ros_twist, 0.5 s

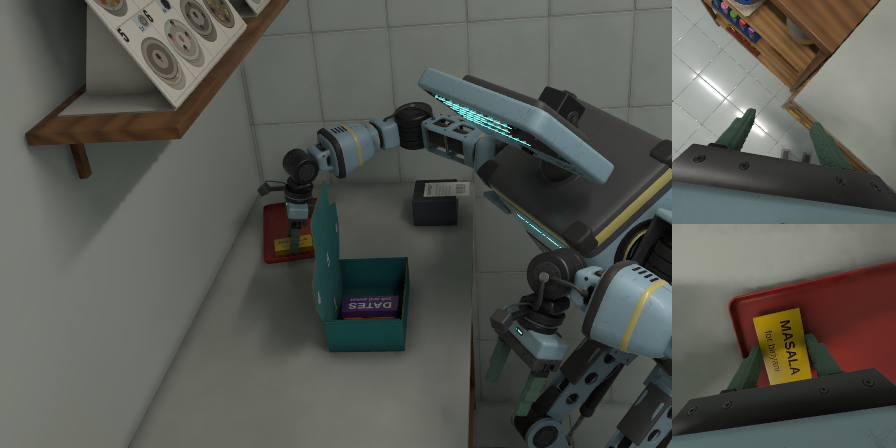R 521 -581 841, 22 -6 -97, -25 -97 0, 59. L 432 302 994, 41 0 -91, -1 -100 0, 77. Base. Camera 935 1164 1862, -26 -84 -48, -93 35 -11

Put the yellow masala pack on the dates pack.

right_twist: {linear: {x: -0.002, y: 0.002, z: 0.054}, angular: {x: 0.00, y: 0.00, z: 0.00}}
right_gripper: {position: 0.053}
left_twist: {linear: {x: 0.000, y: 0.000, z: 0.000}, angular: {x: 0.00, y: 0.00, z: 0.00}}
left_gripper: {position: 0.077}
cmd_vel: {linear: {x: 0.000, y: 0.000}, angular: {z: 0.000}}
